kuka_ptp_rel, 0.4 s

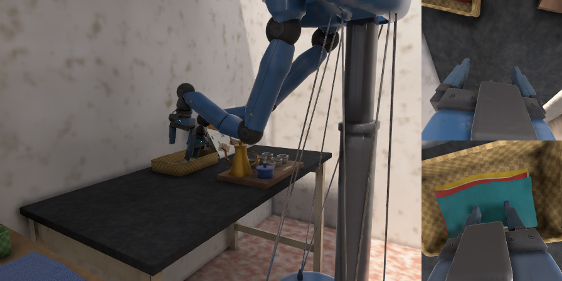R joints -20 37 45 -11 -58 24, 704 -32 853, 44 -1 -90, -2 -100 0, 54. L joints 3 14 109 1 -113 -94, 531 238 983, 18 -1 -98, -98 1 -18, 94. Torso joints 737. Base. Camera -391 1275 1255, 58 -79 -18, -81 -59 -3

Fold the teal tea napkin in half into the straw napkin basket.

R: PTP_REL {A1 -0.04, A2 1.12, A3 -3.39, A4 -0.29, A5 2.21, A6 0.55}
L: PTP_REL {A1 0.58, A2 -0.23, A3 0.30, A4 0.11, A5 -0.08, A6 -0.52}
